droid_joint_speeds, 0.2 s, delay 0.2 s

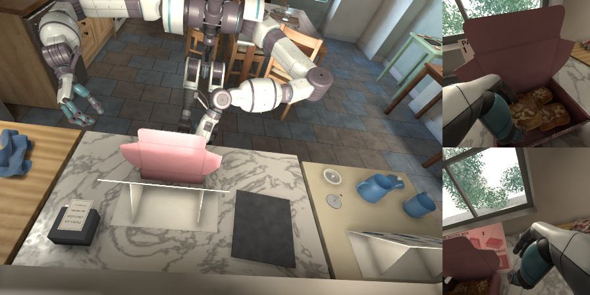R joints 20 82 0 112 95 -32 45, 675 -414 272, 18 72 -67, 97 -25 0, 40, tips 21 27 153, 30 88 155, 6 88 154. L joints 104 39 -96 118 47 -61 97, 651 -37 137, -13 -37 -92, -99 0 14, 56, tips 21 -20 153, 30 -96 154, 6 -97 154. Torso joints 465. Base. Camera 1331 -30 917, -65 13 -75, 0 99 17

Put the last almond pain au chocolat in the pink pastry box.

[-0.05, 0.02, 0.06, 0.01, 0.01, 0.01, 0.01, 0.66, 0.000, 0.000, 0.000, 0.000, 0.000, 0.000, 0.000, 0.000, 0.000, -0.09, -0.01, -0.11, -0.10, -0.14, 0.21, 0.00, 0.54, 0.000, 0.000, 0.000, 0.000, 0.000, 0.000, 0.000, 0.000, 0.000, -0.005, 0.000, 0.000, 0.00]
